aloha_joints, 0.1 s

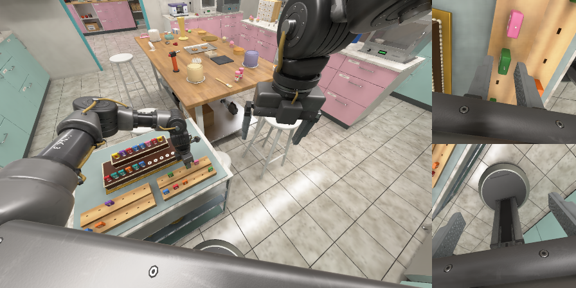R joints 156 9 -127 122 -34 44 -156, 377 -87 498, 0 0 -100, 0 -100 0, 110. L joints 80 27 -108 90 -67 -9 101, 516 216 93, 0 0 -100, -79 -62 0, 29. Torso joints 859. Camera 126 10 750, 64 9 -77, 13 -99 0
[1.392, 0.468, -1.889, 1.567, -1.170, -0.155, 1.758, 0.26, 2.719, 0.148, -2.212, 2.136, -0.600, 0.759, -2.715, 1.00, 0.859]

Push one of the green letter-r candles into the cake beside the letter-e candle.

[1.360, 0.458, -1.899, 1.527, -1.141, -0.169, 1.720, 0.26, 2.719, 0.149, -2.212, 2.136, -0.599, 0.759, -2.715, 1.00, 0.859]
